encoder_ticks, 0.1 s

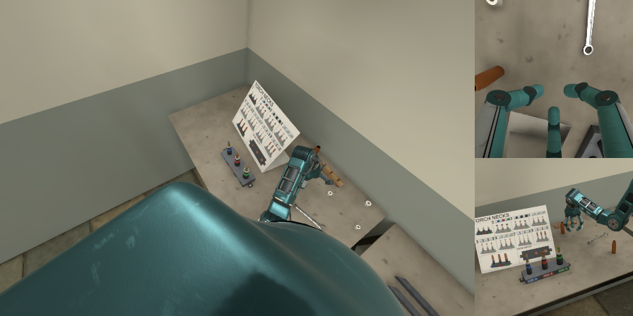R joints -21 18 96 -28 -86 -137, 508 109 103, -1 0 -100, -89 46 1, 34, tips 0 -25 152, 22 13 152, -22 13 153. Torso joints 787. Base. Camera 74 52 817, 34 40 -85, 76 -65 0
1809,2255,3142,1724,1069,487,34,0,-25,152,22,13,152,-22,13,153,787,0,0,2048

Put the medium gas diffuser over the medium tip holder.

1886,2285,3068,1749,1135,459,34,0,-25,152,22,12,152,-22,12,153,787,0,0,2048
